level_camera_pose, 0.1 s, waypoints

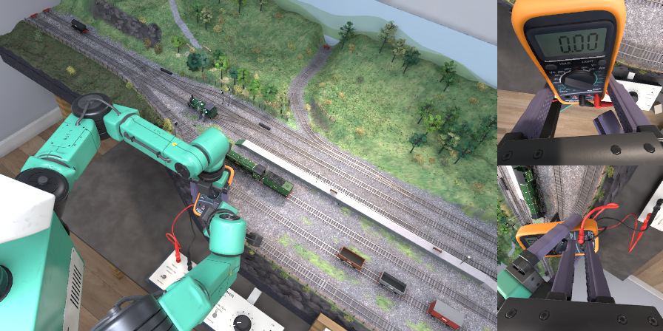R -17 791 493, -15 73 67, -49 54 -69, 13. L -30 831 538, 0 100 0, 94 0 -34, 69. Camera 936, 7 77 63, 100 -9 0
R496698373485573567451554431013 L492708385500600500594500466069

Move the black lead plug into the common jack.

R495698373485573567451553431013 L492707384500600500594500466060
